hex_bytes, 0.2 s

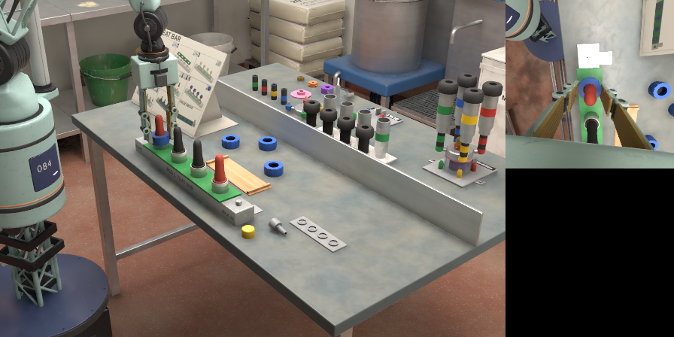R -288 839 1800, 0 100 0, 90 0 44, 55. Base. Camera 939, 0 47 88, 100 0 0

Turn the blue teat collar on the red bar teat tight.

804808804801800BE8B5E800800800
